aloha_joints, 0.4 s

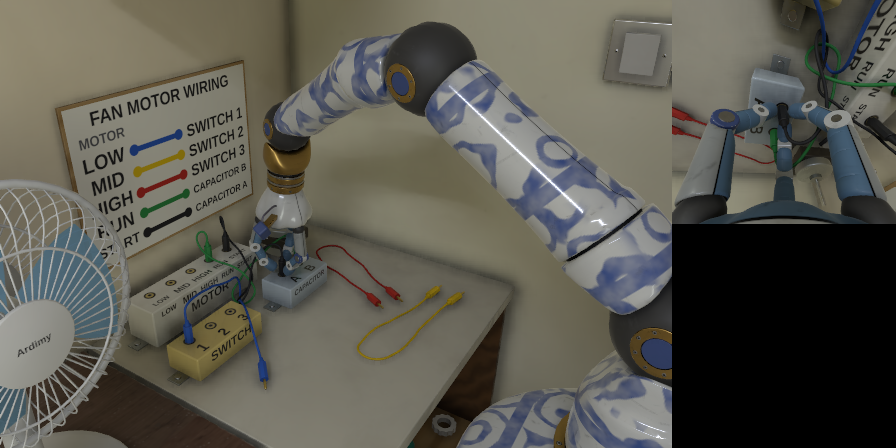R joints 9 51 -12 71 13 53 -9, 644 -162 63, 11 -1 -99, 96 -25 11, 16, tips 0 -17 146, 13 7 146, -13 8 145. Torso joints 525. Base. Camera 74 531 586, 49 -75 -45, -83 -55 0
[0.156, 0.892, -0.213, 1.238, 0.233, 0.922, -0.160, 0.11, 0.000, -0.017, 0.146, 0.013, 0.007, 0.146, -0.013, 0.008, 0.145, 0.525, 0.000, 0.000, 0.000]

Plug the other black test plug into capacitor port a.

[0.155, 0.841, -0.220, 1.229, 0.221, 0.982, -0.154, 0.22, 0.000, -0.021, 0.146, 0.022, 0.013, 0.147, -0.022, 0.012, 0.147, 0.525, 0.000, 0.000, 0.000]
